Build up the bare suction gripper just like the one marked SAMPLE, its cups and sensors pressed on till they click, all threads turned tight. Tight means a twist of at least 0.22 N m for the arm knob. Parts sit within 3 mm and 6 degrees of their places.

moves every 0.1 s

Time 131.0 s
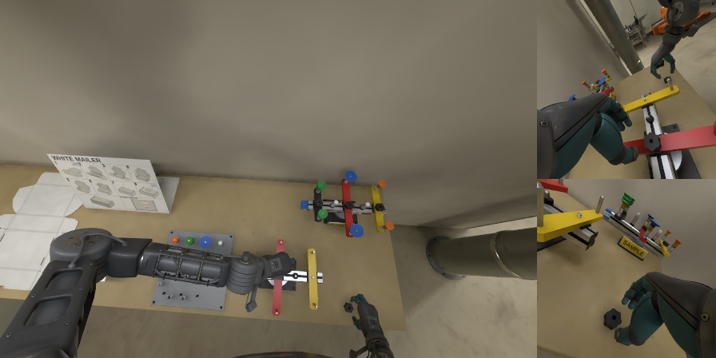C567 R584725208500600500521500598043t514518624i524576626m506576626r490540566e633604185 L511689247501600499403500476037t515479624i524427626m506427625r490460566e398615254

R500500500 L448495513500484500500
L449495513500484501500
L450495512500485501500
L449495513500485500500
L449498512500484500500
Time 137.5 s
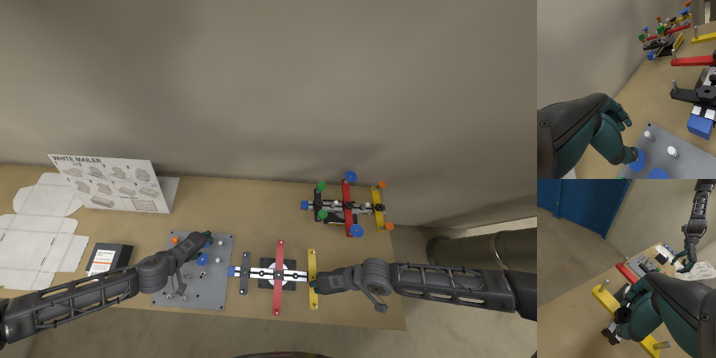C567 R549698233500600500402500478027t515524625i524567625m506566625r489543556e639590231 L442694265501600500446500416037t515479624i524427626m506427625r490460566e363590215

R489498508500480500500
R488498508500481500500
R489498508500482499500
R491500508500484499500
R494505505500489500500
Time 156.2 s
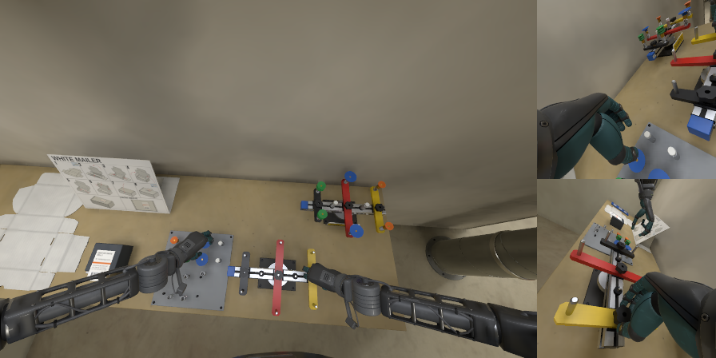C567 R543704238500600500414501552024t514526624i524567626m505564625r490543556e637603214 L442695265501600500446500416037t515479624i524427626m506427625r490460566e363590215

R498500498501537501500e494515469
R498500498501542501500
R498500499501547501500
R498500499500535501500t507531489i497483494
R498500499500516500500
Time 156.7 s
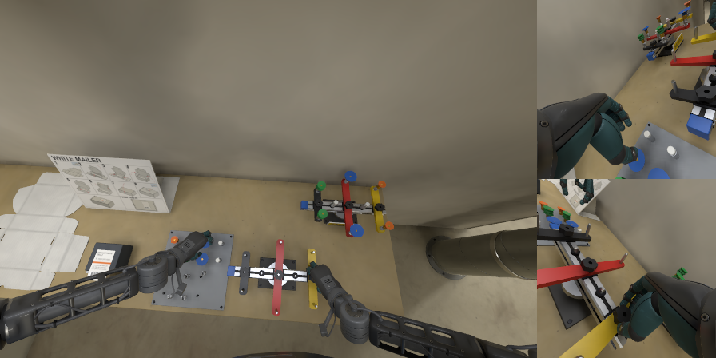C567 R543704238500600500464500593024t514526624i525567626m505564625r490543556e632612198 L442694265501600500446500416037t515479624i524427626m506427625r490460566e363590215

hold
hold
R498500500500519501500
R498500500500538501500
R498500499501547500500
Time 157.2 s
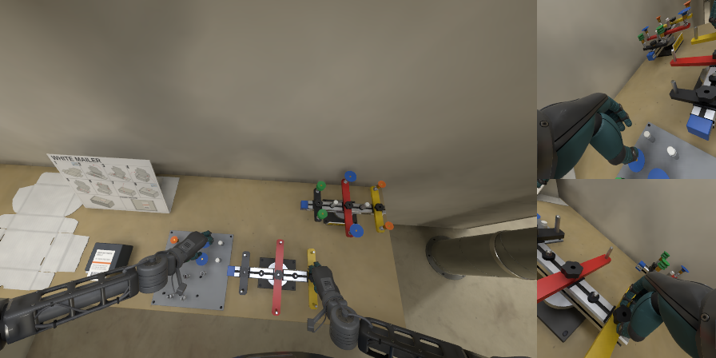C567 R543704237500600500499500600024t514526624i524567626m505564625r490543556e627617192 L442694265501600499446500416037t515479624i524427626m506427625r490460566e363590215

R499500500501548500500e460532467
R499500500501549500500
R500500500500545500500
R500500500500529500500
R500500501
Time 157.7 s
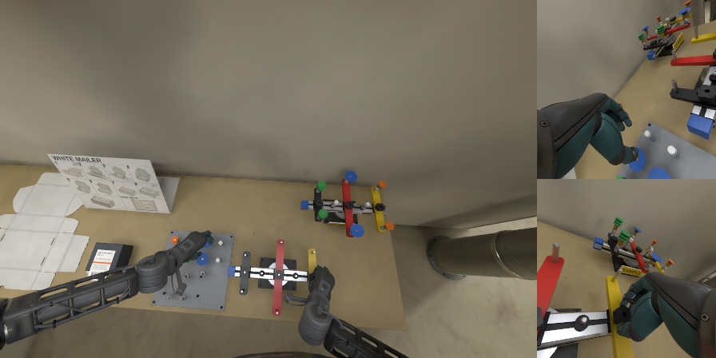C567 R543704237500600500563500578024t514526624i525567626m505564625r490543556e607630177 L442694265501600500446500416037t515479624i524427626m506427625r490460566e363590215

Rt508532488i497482494m501489495
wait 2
Rt504517496i498491498m500494498
Rt499500500i499500500m499500500
Rt499498500i500502500m499502500
R500500501500501500500t500496500i500504500m499504500
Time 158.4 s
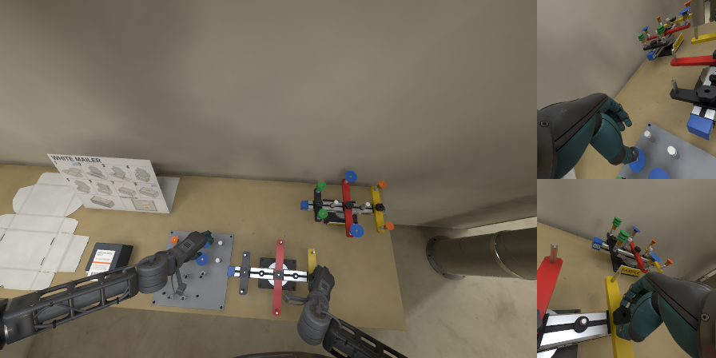C567 R543704237500600500563500577029t513523625i525568626m505566625r490543556e606631177 L442694265501600500446500416037t515479624i524427626m506427625r490460566e363590215

Rt501494500i500508500m500508500r500499502
Ri499505499r500499505
Rt501498499m501505500r500498508
Rt501501500i499500500r500498506
R500500500500489500500r500499505
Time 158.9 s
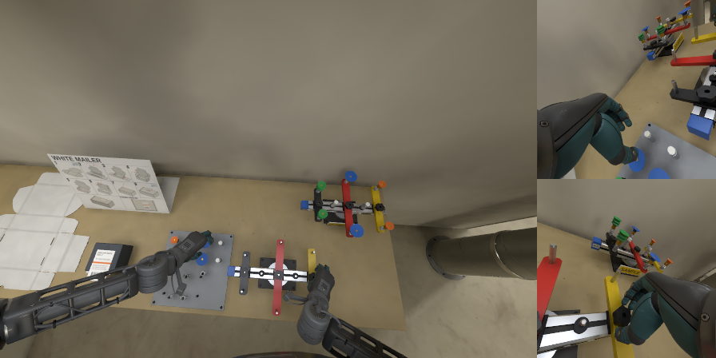C567 R543704237500600500563500578039t515519624i524574625m506574625r490540563e605631177 L442694265501600500446500416037t515479624i524427626m506427625r490460566e363590215

R499500501500470500500e533484520
R501500501500456500500r500500502
R501500501500452500500
R499500499500451500500
R499500499500451500500e536468537
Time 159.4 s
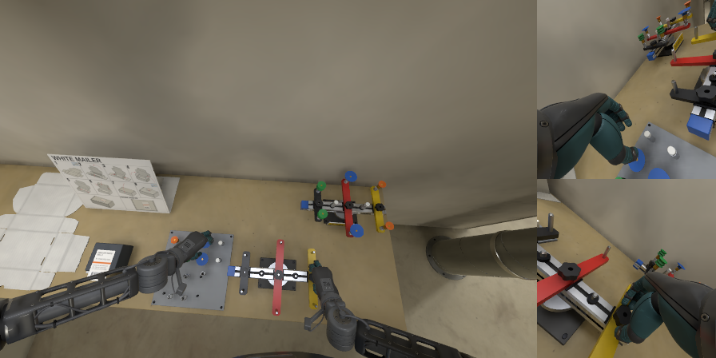C567 R543704237500600500487500599039t515520625i523574626m506574625r490540566e625619190 L442694265501600500446500416037t515479624i524427626m506427625r490460566e363590215

R500499500500451500500
R501500500499451500500
R500500499499453500500
R500499500500457500500
R500499500500460501500
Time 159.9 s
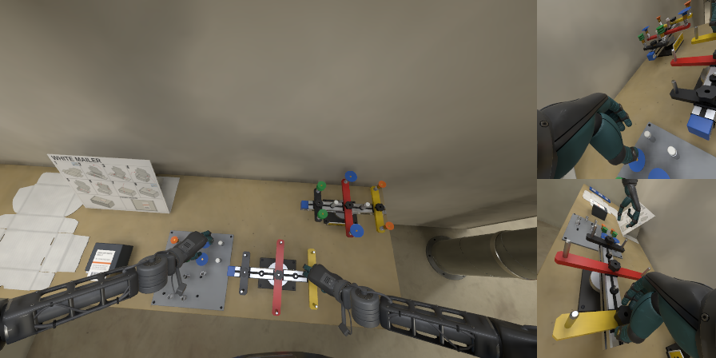C567 R543704237501600501418500557039t515520625i523574626m506574625r490540566e636605208 L442694265501600500446500416037t515479624i524427626m506427625r490460566e363590215

R500500501499465500500
R500500501499470500500
R499500500499472500500e498492531
R500500500499478500500
R499500501500489501500
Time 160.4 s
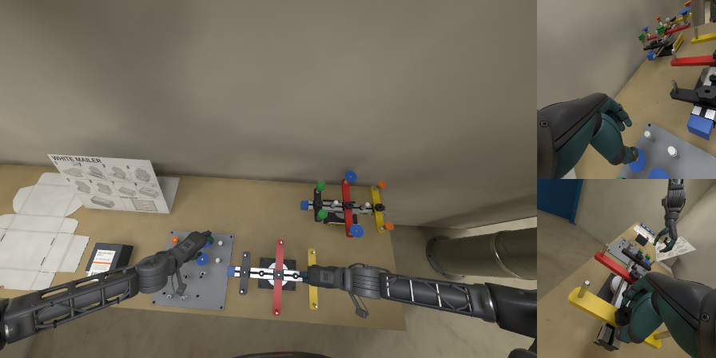C567 R543704237500600501401500512039t515520625i523574626m506574625r490540566e637600224 L442694265501600500446500416037t515479624i524427626m506427625r490460566e363590215

hold
R500500499499500500500
Rt500511500i500489500m500489501
Rt501510498i500495499m500496499r500500499
Rt500504500i500496500m500497500r500500501
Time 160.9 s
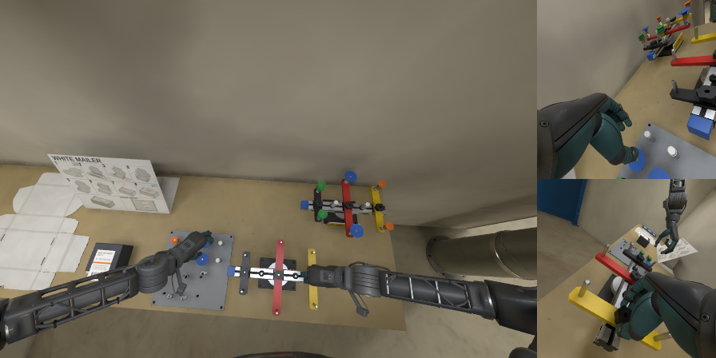C567 R543704237500600500401500511029t515525625i524569626m506569625r490540565e637600225 L442694265501600500446500416037t515479624i524427626m506427625r490460566e363590215

Rt501509498i500495499m500495498r500501500
Rt502524493i499486497m499486496r500501498
Rt504538484i497479493m499480492r500500497
R500500499500505500500t505542481i497478492m499480491r500500497
R500500499500515500500r500500497
R500500500500523500500m500480491r500500497
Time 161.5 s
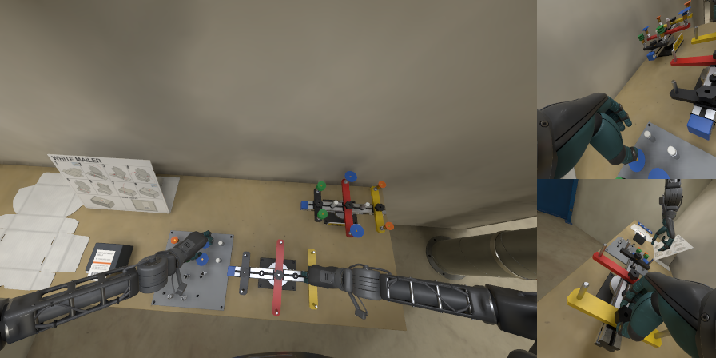C567 R543704237500600500402500520025t514527624i524566625m506567625r490541562e637601221 L442694265501600500446500416037t515479624i524427626m506427625r490460566e363590215

R500500500500526500500r500500497
R500500501501529500500t508540482i496481493r500500497
R501500501501533500500t510538483i496482494
R501500501501536500500t511535485i496484494m497481492r500501497
R502500502501540500500t512534486i497485495e488517463
